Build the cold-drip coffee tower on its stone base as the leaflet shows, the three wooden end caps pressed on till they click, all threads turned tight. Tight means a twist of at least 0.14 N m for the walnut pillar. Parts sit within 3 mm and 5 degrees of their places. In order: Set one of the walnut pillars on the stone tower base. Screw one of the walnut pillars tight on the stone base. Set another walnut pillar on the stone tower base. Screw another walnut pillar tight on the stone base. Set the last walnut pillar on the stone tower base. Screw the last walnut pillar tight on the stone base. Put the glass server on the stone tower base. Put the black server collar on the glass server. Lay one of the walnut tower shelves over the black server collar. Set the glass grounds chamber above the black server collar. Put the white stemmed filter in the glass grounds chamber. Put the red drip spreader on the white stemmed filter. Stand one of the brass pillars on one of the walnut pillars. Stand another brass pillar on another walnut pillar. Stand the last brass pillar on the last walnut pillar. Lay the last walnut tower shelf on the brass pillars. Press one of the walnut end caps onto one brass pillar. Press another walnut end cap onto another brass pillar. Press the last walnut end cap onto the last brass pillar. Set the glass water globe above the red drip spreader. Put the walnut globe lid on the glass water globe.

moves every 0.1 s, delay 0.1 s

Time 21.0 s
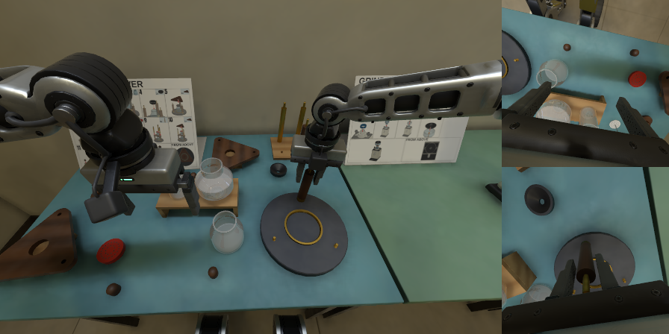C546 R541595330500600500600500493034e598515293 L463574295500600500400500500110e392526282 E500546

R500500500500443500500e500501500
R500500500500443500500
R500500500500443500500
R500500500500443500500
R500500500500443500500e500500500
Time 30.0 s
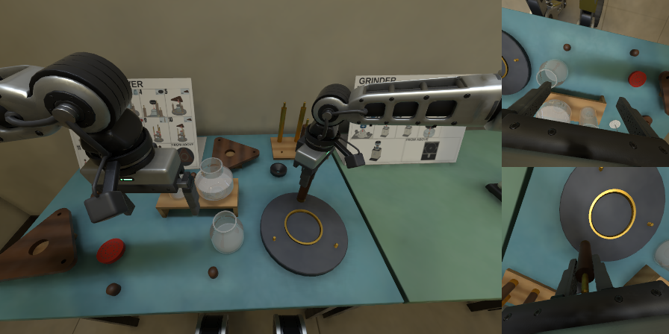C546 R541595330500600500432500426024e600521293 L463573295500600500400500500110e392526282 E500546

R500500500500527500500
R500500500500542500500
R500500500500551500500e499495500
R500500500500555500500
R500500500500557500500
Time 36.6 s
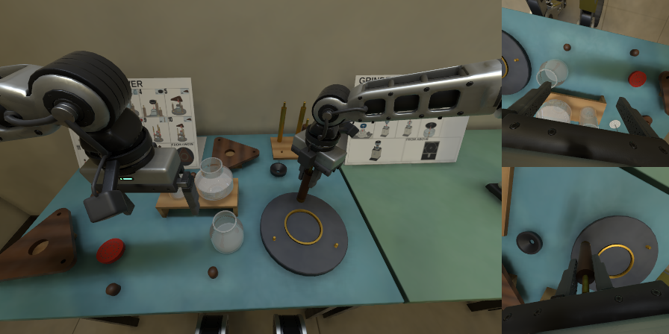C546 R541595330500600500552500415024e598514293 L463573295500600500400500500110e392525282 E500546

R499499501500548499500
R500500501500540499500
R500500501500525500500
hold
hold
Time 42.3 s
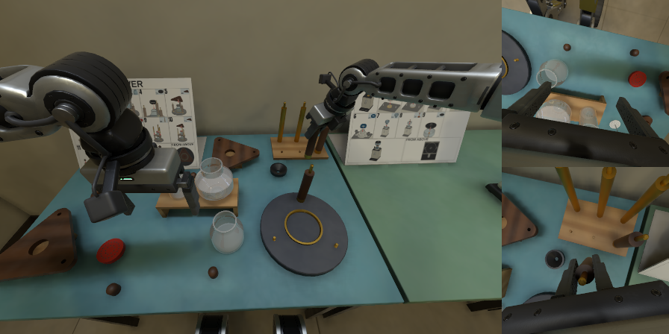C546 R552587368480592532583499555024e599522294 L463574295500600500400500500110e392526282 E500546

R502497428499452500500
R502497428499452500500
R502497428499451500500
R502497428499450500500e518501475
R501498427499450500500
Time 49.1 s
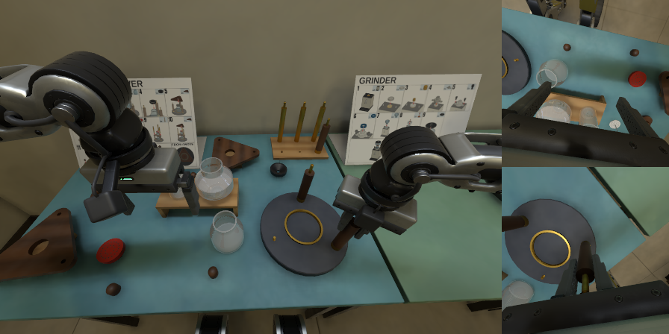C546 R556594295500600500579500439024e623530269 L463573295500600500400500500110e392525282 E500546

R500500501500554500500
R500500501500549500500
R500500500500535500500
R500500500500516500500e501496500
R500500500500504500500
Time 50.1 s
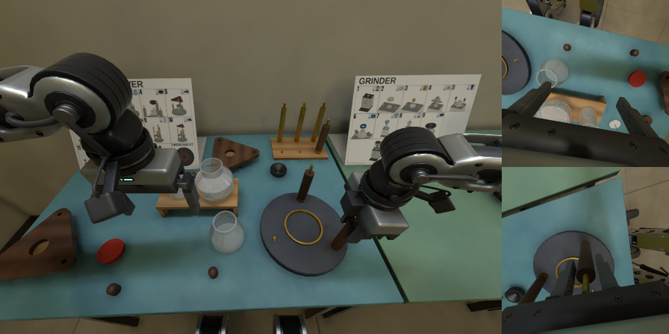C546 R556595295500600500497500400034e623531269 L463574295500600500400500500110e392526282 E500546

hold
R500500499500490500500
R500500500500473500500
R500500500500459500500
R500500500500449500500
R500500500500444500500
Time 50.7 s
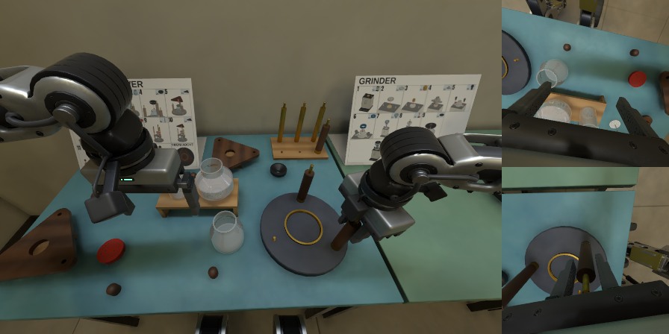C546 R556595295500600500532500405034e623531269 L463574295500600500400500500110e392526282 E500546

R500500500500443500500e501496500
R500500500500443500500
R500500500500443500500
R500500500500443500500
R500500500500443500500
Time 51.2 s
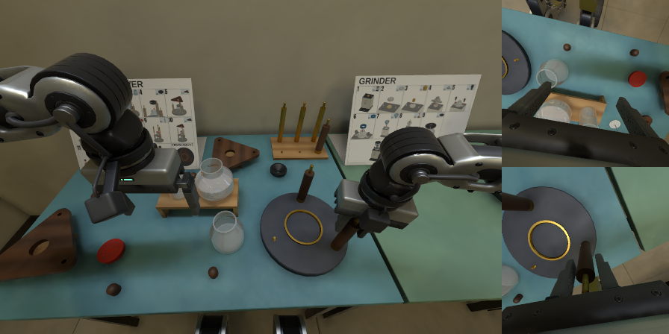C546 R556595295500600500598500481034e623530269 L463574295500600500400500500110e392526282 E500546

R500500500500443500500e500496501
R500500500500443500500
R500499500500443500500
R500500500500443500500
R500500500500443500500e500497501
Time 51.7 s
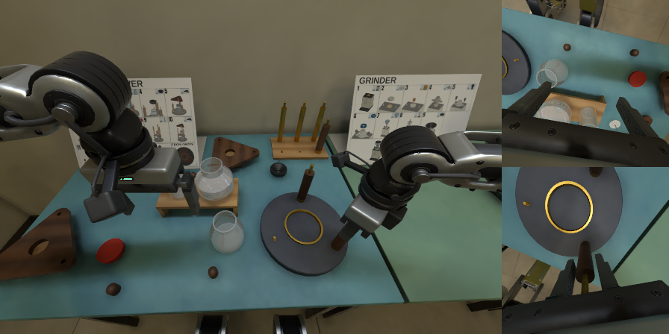C546 R556594295500600500564500577034e623529269 L463573295500600500400500500110e392525282 E500546

R500500500500443500500
R500500500500443500500
R500500500500443500500e500498501
R500500500500443500500
R500500500500443500500
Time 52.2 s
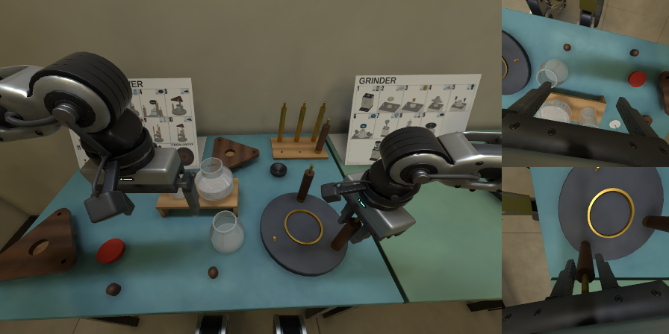C546 R556595295500600500464500593034e623528270 L463574295500600500400500500110e392526282 E500546

R500500500499443500500e500497500 Le500501500
R500500501500443500500
R500500501500443500500
R501500499500443500500
R500500500500443500500e500495500
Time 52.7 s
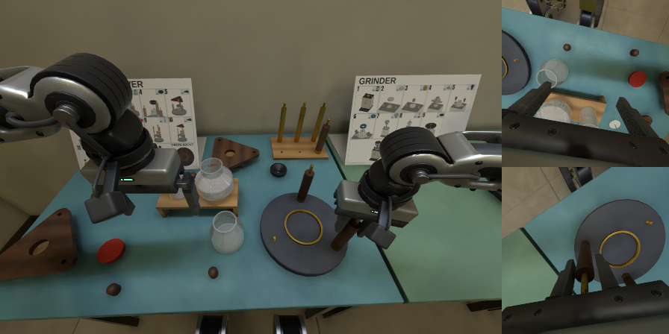C546 R556595295500600500401500514034e623527270 L463574295500600500400500500110e392526282 E500546

R500500500500443500500
R500500500500446500500
R500500500500452500500
R500500500500465500466
R500500500500484500500
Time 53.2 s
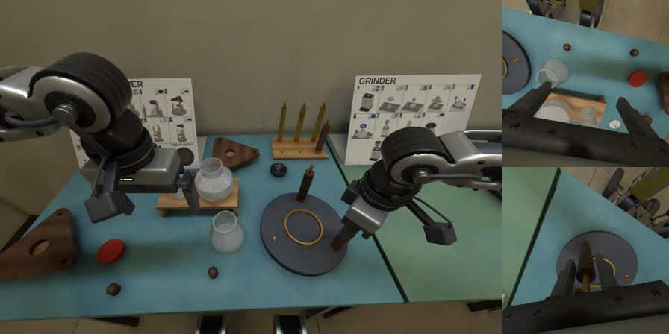C546 R556595295500600500435500424034e623526270 L463573295500600500400500500110e392526282 E500546

R500500500500496500500
hold
R500500500500510499500
R500500500500527500500
R500500500500542500500e500499500
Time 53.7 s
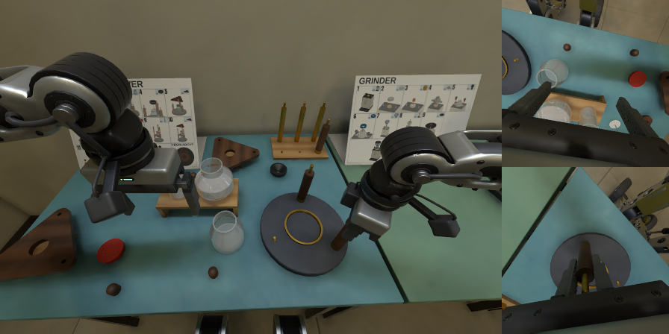C546 R556595295500600500442500418024e622526270 L463573295500600500400500500110e392526282 E500546

R500500500500551500500
R500500500500555500500
R500500500500557500500
R500500500500557500500e501500499
R500500500500557500500
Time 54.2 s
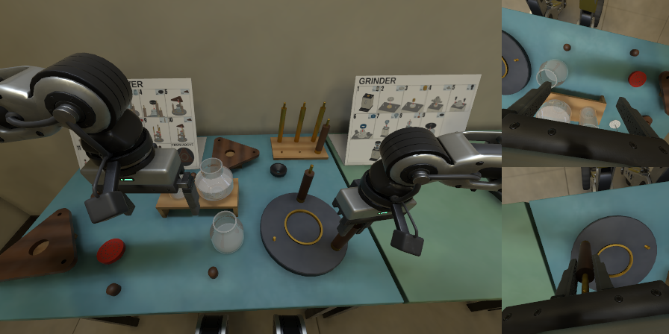C546 R556595295500600500400500497024e623527270 L463574295500600500400500500110e392526282 E500546

R500500500500557500500
R500500500500557500500
R500500500500557500500e501501500
R500500500500557500500
R500500500500557500500
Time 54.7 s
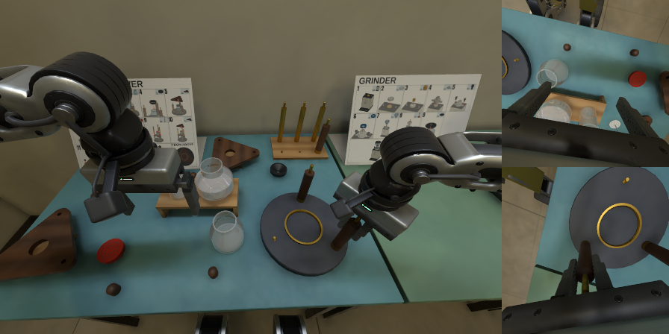C546 R556595295500600500449500586024e623528269 L463573295500600500400500500110e392526282 E500546

R500500500500557500500e501500500
R500500500500557500500
R500500501500557500500
R500500501500558500500
R500500501500558500500e501499500
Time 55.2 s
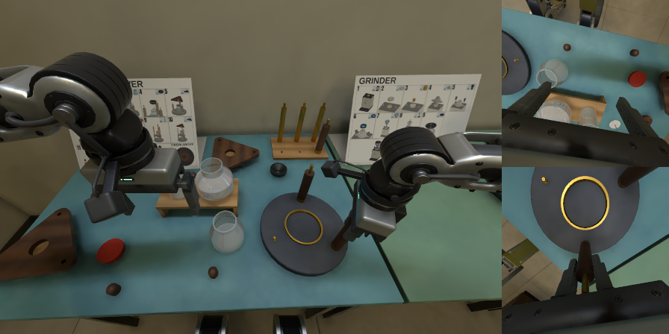C546 R556595295500600500550500587024e623529269 L463573295500600500400500500110e392526282 E500546

R500500501500557500500
R500500501500557500500
R500500501500557500500
R500500501500557500500
R500500501500557500500e500500500
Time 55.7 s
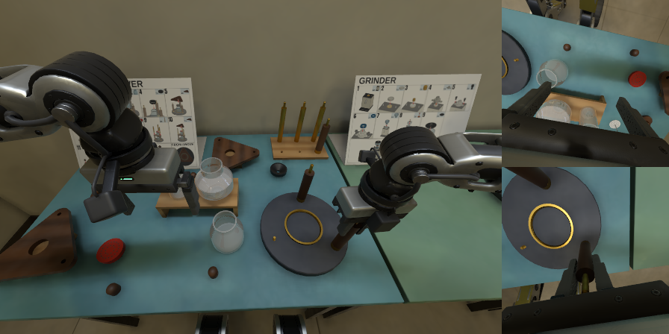C546 R556595295500600500600500498024e623530269 L463573295500600500400500500110e392526282 E500546

R500500501500557500500
R500500501500557500500
R500500501500558500500
R500500501500554500500e500501500
R500500501500548500500
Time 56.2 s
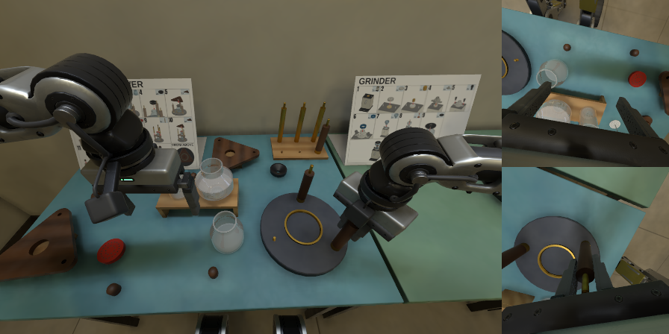C546 R556595295500600500547500412024e623531269 L463574295500600500400500500110e392526282 E500546

R500500501500535500500
R500500500500517500500
hold
hold
R500500501500500500510
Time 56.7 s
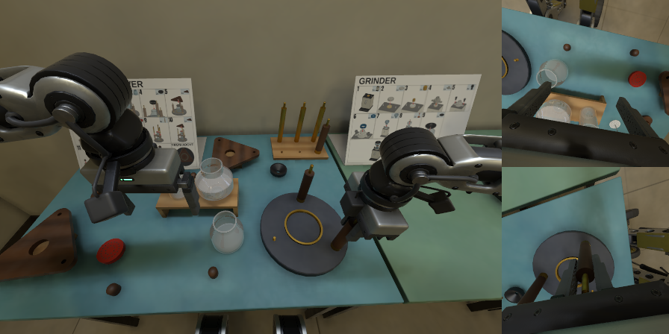C546 R556595295500600500497500400024e623532269 L463574295500600500400500500110e392526282 E500546

hold
R500500500
hold
R500500499500497500500
R500500500500482500500
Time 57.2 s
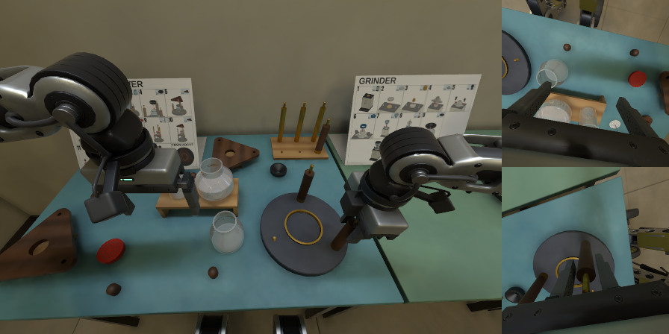C546 R556595295500600500497500400034e623532269 L463574295500600500400500500110e392526282 E500546

R500500500500465500500e500495501
R500500500500453500500
R500500500500446500500
R500500500500443500500
R500500500500443500500
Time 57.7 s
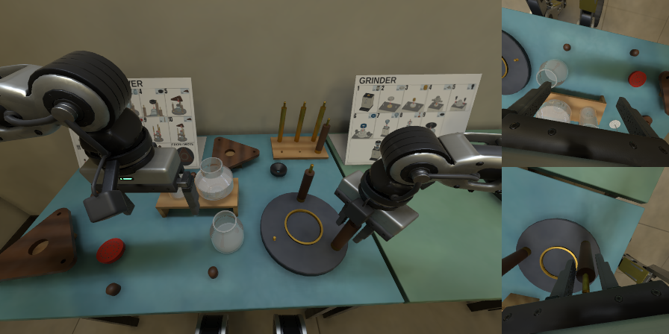C546 R556594295500600500559500419034e623530269 L463573295500600500400500500110e392526282 E500546

R500500500500443500500e500495501
R500500500500443500500
R500500500500443500500
R500500500500443500500
R500500500500443500500
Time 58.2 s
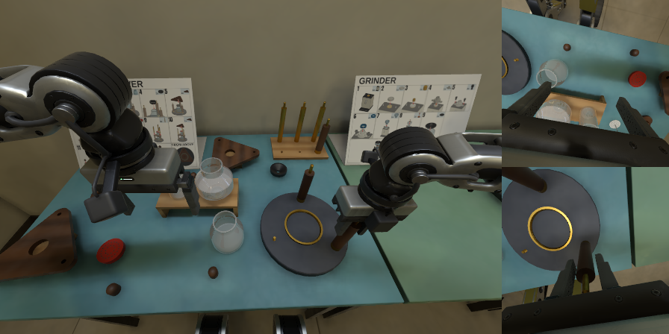C546 R556595295500600500599500513034e623529269 L463573295500600500400500500110e392526282 E500546

R500500500500443500500e500496501
R500500500500443500500
R500500500500443501500
R500500500500443501500
R500500500500443500500
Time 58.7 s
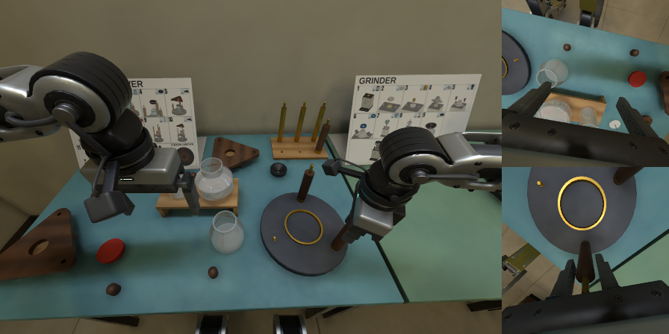C546 R556595295500600500537500593034e623529269 L463573295500600500400500500110e392526282 E500546

R500500500500443500500e499497502
R500500500500443500500
R500500501500443500500
R500500500500443500500e500498501
R500500500500443500500
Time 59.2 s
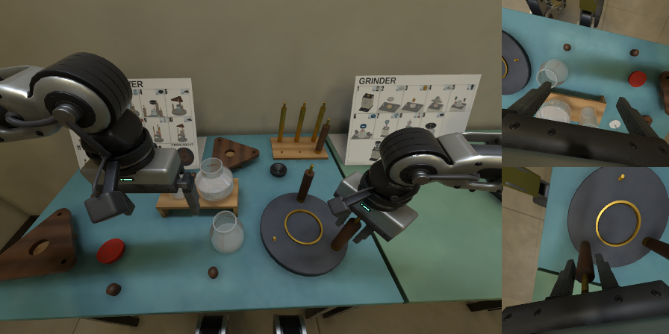C546 R556595295500600500437500577034e623528270 L463574295500600500400500500110e392526282 E500546

R500500500500443500500
R501500500500443500500e500496501 Le500500499
R501500500500443500500
R500500500500443500500
R500500500500444500500
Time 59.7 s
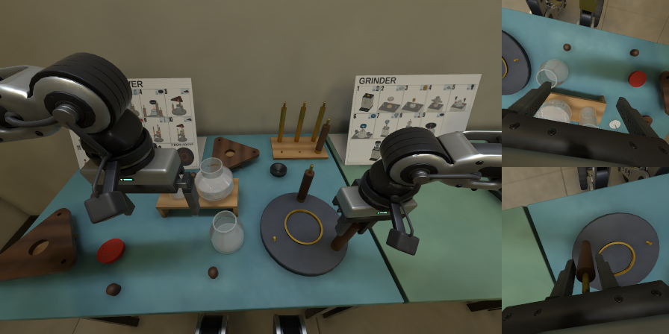C546 R556595295500600500402500482034e623526270 L463573295500600500400500500110e392525282 E500546

R500500500500449500500
R500500500500457500466e499495501
R500500500500474500500
hold
hold
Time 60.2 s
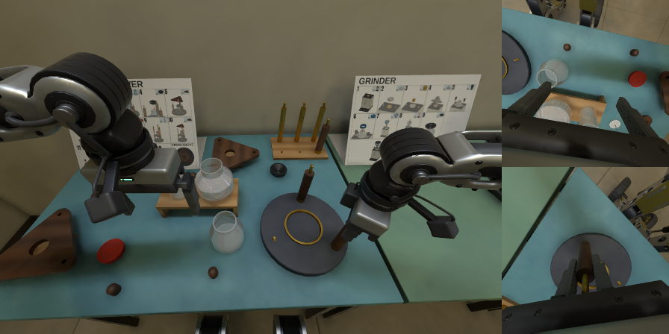C546 R556595295500600500446500416024e622525270 L463574295500600500400500500110e392525282 E500546

R500500500500503500500
R500500500500518500500
R500500500500535500500
R500500501500547500500
R500500501500554500500
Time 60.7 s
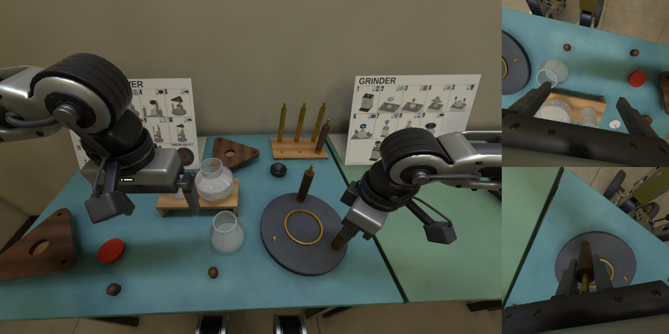C546 R556595295500600500427500432024e622526270 L463574295500600500400500500110e392525282 E500546

R500500500500557500500
R500500500500557500500e499500500
R500500500500557500500
R500500500500557500500
R500500501500557500500
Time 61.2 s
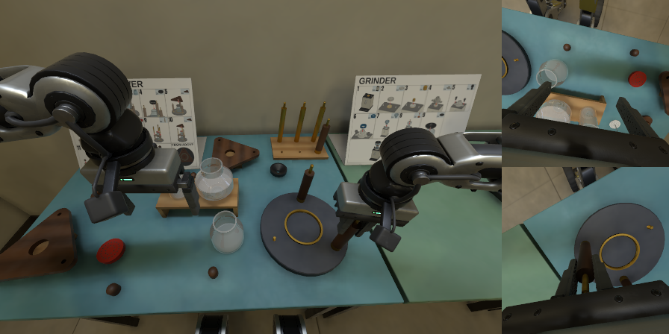C546 R556595295500600500404500528024e623527270 L463574295500600500400500500110e392525282 E500546

R500500501500557500500e500501501
R500500500500557500500
R500500500500557500500
R500500500500557500500e500500501
R500500500500557500500
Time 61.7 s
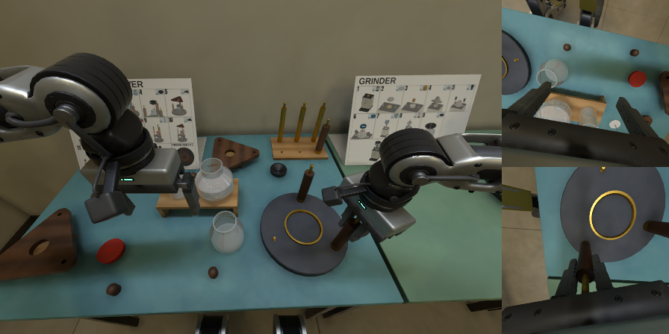C546 R556595295500600500478500598024e623529269 L463574295500600500400500500110e392525282 E500546

R500500500500557500500
R500500500500557500500
R500500500500557500500e501499500
R500500500500558500500
R500500500500558500500
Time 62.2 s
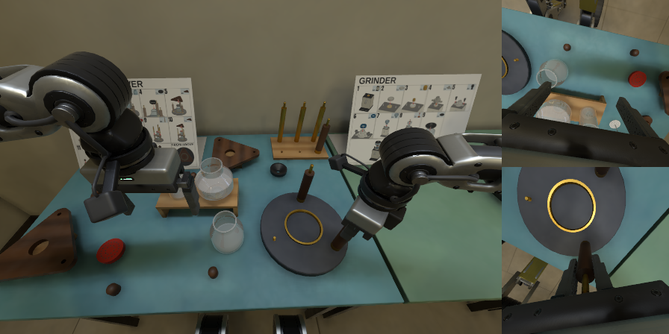C546 R556595295500600500575500567024e623529269 L463573295500600500400500500110e392525282 E500546

R500500500500557500500
R500500500500557500500
R500500500500557500500e500500500
R500500500500557500500
R500500501500557500500
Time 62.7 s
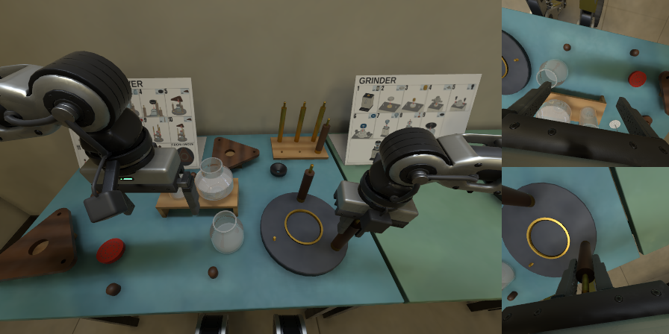C546 R556595295500600500594500467024e623530269 L463573295500600500400500500110e392525282 E500546

R500500500500557500500
R500500500500556500500e500499500
R500500500500551500500
R500500501500543500500
R500500501500526500500
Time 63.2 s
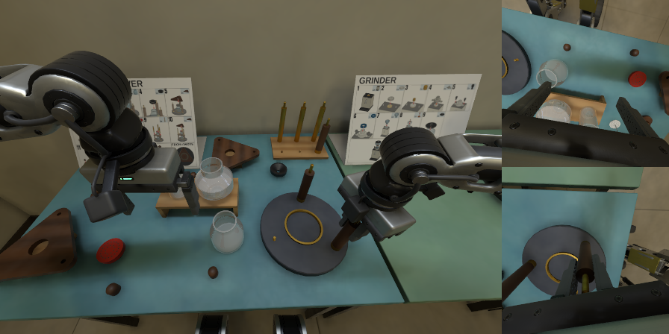C546 R556595295500600500520500402024e623530269 L463573295500600500400500500110e392525282 E500546

hold
hold
hold
R500500500500500500510
hold
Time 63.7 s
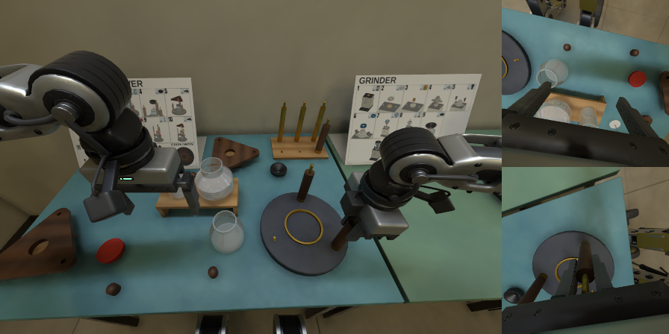C546 R556595295500600500497500400024e623531269 L463573295500600500400500500110e392525282 E500546

R500500500
hold
R500500500500491500500
R500500500500475500500
R500500500500461500500
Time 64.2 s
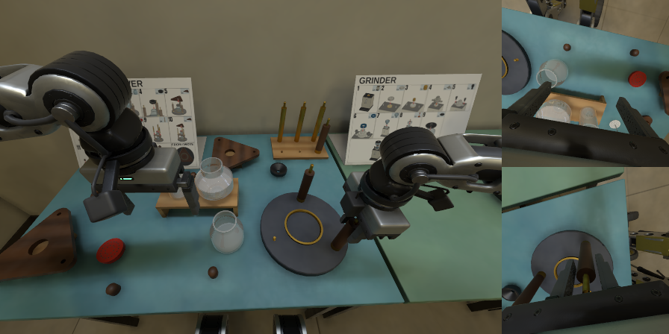C546 R556595295500600500507500400034e623531269 L463573295500600500400500500110e392525282 E500546

R500500500500453500500
R500500500500449500500e500495501
R500500500500448500500
R500500500500447500500
R500500500500447500500
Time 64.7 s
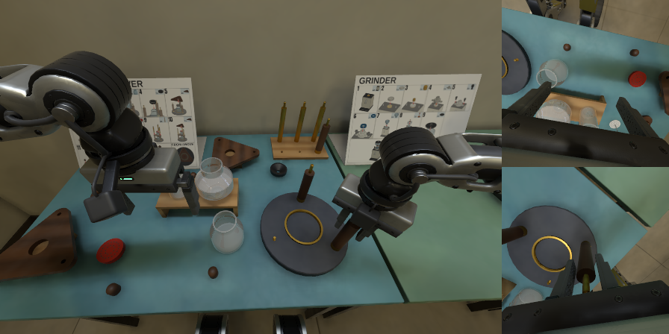C546 R556595295500600500583500444034e623530269 L463573295500600500400500500110e392525282 E500546

R500500500500448500500
R500500500500448500500e500495501
R500500500500447500500
R500500500500447500500
R500500500500450501500
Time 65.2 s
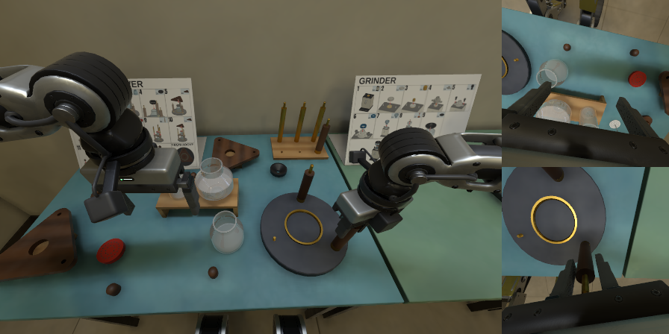C546 R556595295500600500593500538034e623529270 L463573295500600500400500500110e392525282 E500546

R500500500500456501500
R500500500500469500466
R500500500500485500500
hold
hold
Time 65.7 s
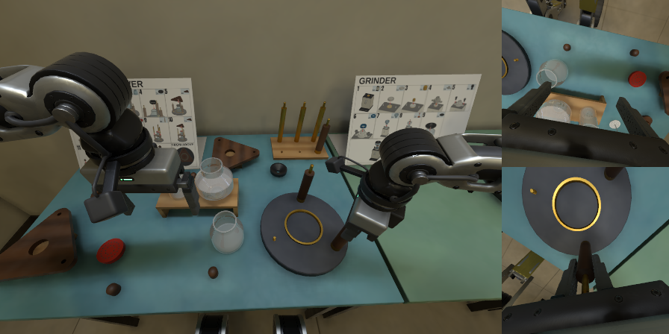C546 R556595295500600500558500582024e623529269 L463573295500600500400500500110e392525282 E500546

R500500500500509500500
R500500500500525500500
R500500500500539500500e499498501
R500500500500547500500
R500500500500551500500
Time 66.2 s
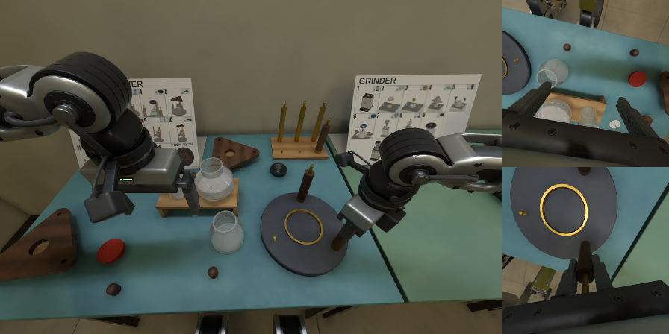C546 R556595295500600500586500551024e623529269 L463573295500600500400500500110e392525282 E500546

R500500500500552500500
R500500500500552500500
R500500500500553500500e500500500
R500500500500553500500
R500500500500552500500
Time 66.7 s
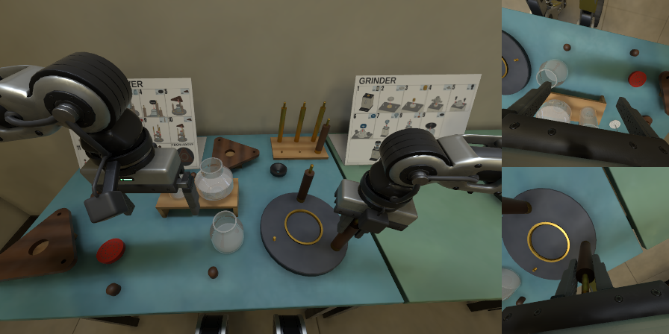C546 R556595295500600500591500458024e623530269 L463573295500600500400500500110e392525282 E500546

R500500500500553500500
R500500500500554500500e500501500
R500500500500550500500
R500500501500545500500
R500500500500533500500
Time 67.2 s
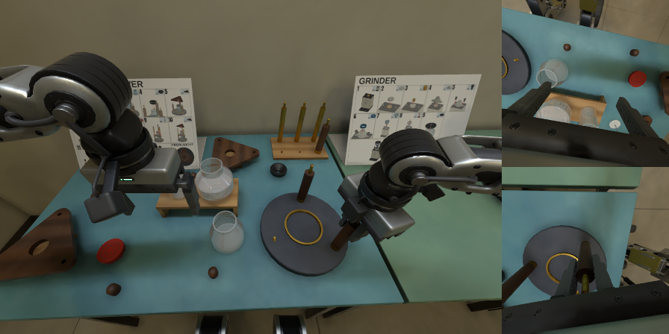C546 R556595295500600500519500402024e623531269 L463573295500600500400500500110e392525282 E500546

R500500500500517500500
hold
hold
R500500501500500500514
hold
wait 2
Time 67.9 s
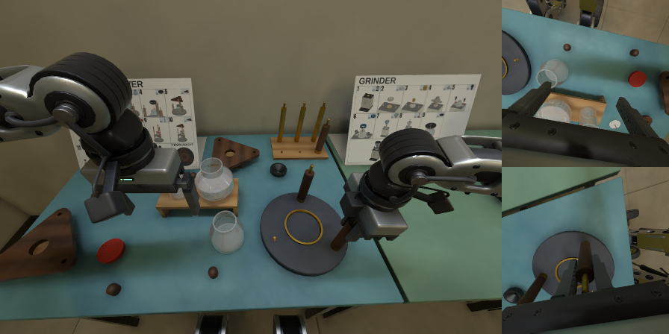C546 R556595295500600500498500400024e623532269 L463573295500600500400500500110e392525282 E500546

hold
hold
R500497499
R500484499
R500469500e502486499
R500461500e501482499 Le501500500
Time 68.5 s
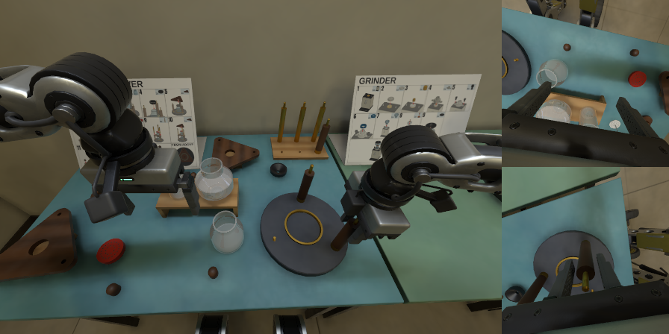C546 R556592295500600500498500400038e623531269 L463574295500600500400500500110e392525282 E500546

R501460502500498500500e500483499
R504466512500489498500
R507474526500479496512
R511481542501467494500
R514485553502457492500
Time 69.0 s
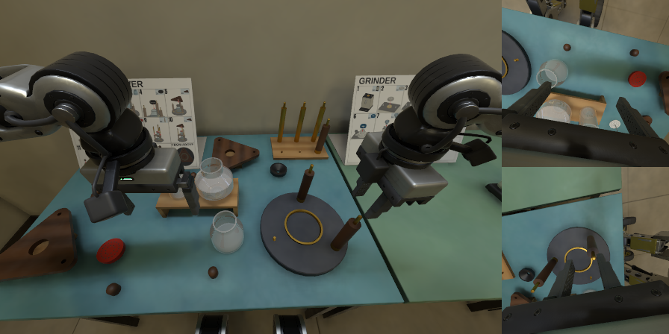C546 R558574300503600501514501401040e622523270 L463573295500600500400500500110e392525282 E500546

R514489561504453492500
R513493566506453493500e487494516
R510497568507455494500
R508500569508458495500
R506504569508460497500
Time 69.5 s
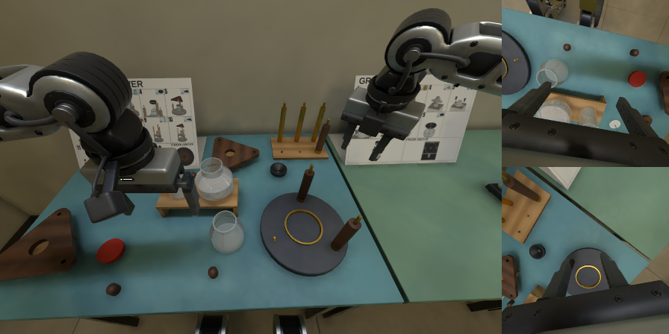C546 R565568333510599514582500443050e615520280 L463573295500600500400500500110e392525282 E500546

R505506569508461498500
R503508569508462499500
R502509567508464500500
R502510559508468501500
R501510551507473501500
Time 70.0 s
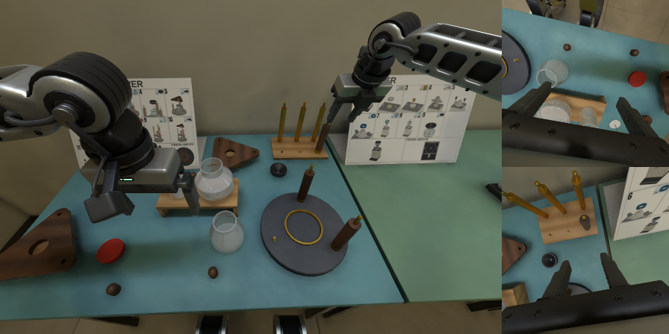C546 R567571369496596529599501511050e604524290 L463573295500600500400500500110e392525282 E500546

R501511543506478501500
R500514531504484501500
R500514519503490501500
R500509509502495500500
hold
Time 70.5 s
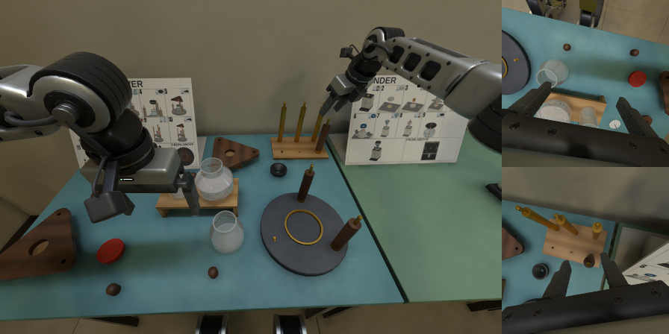C546 R567577388482593533589501546050e589529299 L463573295500600500400500500110e392525282 E500546

hold
hold
R501504498
R501508497
R500513498
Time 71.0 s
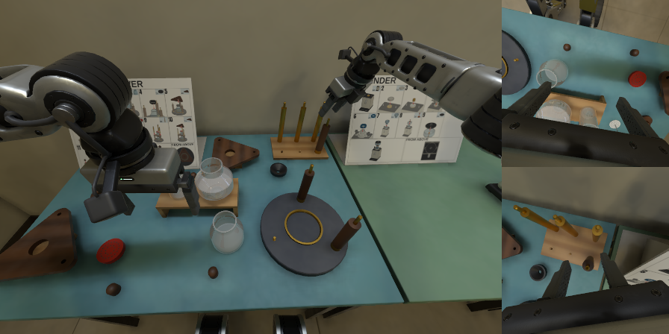C546 R567578389483593533588500547050e589530300 L463573295500600500400500500110e392525282 E500546

R500518500
R500526500
R500532500
R500532500
R500527500
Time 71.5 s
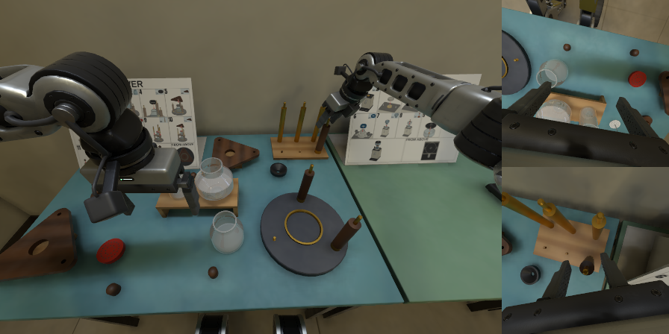C546 R568590388483593533588500547050e589535299 L463573295500600500400500500110e392525282 E500546

R500515500
hold
hold
R500500500500500500460
R500500500500500500460
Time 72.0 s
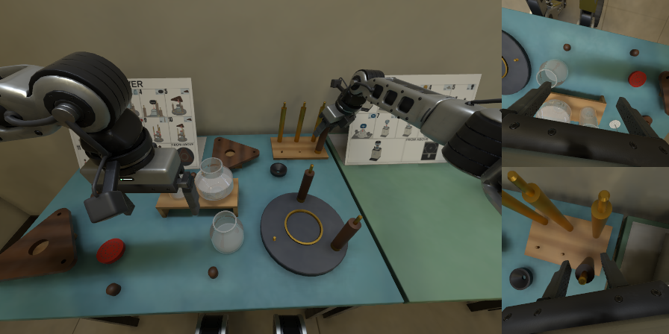C546 R568597388483593533588500547050e588539299 L463573295500600500400500500110e392525282 E500546

R500500500500500500461
hold
hold
hold
R500490500
R498481499500499500500
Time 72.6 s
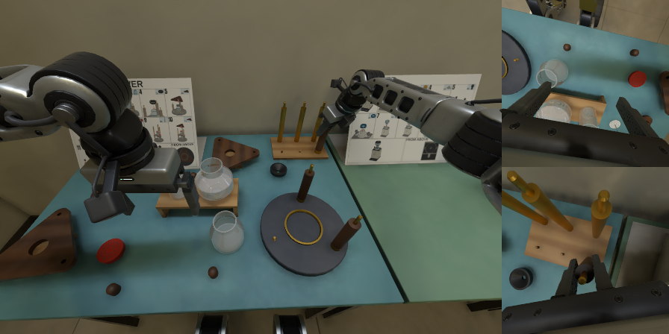C546 R568597388483593533588500547024e588539299 L463573295500600500400500500110e392525282 E500546

R491479492500489500500
R482483483500479500500
R469486472500472500500
R458489462500468500500
R454492456499467501500
